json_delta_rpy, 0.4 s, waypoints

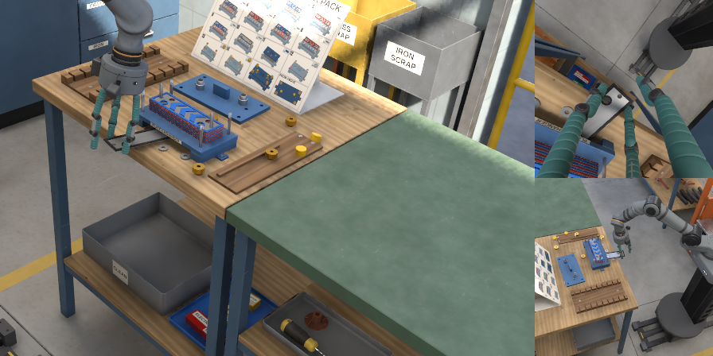R 499 -296 887, -21 3 -98, -97 14 21, 65. Base. Camera -370 -1475 1812, 64 52 -57, 68 -73 10

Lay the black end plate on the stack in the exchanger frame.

{"arm": {"position": {"x": 23.9, "y": -49.1, "z": -0.9}, "rotation": {"roll": -0.4, "pitch": -0.1, "yaw": 12.7}, "grip": 0.40}}
